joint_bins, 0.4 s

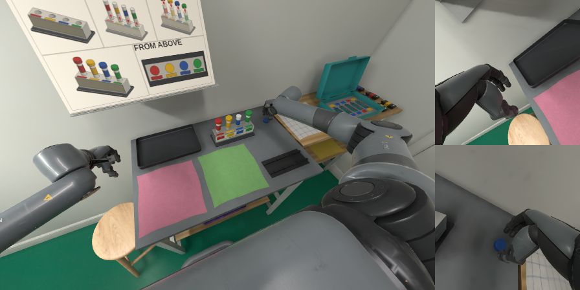R joints 31 71 -46 73 59 -38 34, 637 -546 842, 0 -1 -100, 96 -27 0, 42, tips 16 17 123, 26 76 125, 6 76 124, -13 40 66. L joints 29 74 -49 129 33 -66 69, 533 218 921, 0 0 -100, -100 -1 0, 48, tips 17 -15 124, 26 -79 125, 6 -79 124, -13 -40 67. Torso joints 661. Base. Head -22 51. Camera 120 -28 1410, 58 -24 -78, -37 -93 0

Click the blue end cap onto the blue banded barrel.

127 120 126 120 124 134 128 76 128 132 128 128 122 128 128 122 128 128 128 128 128 128 128 128 128 128 128 129 128 128 128 128 128 128 128 128 128 128 128 128 128 128 128 128 128 128
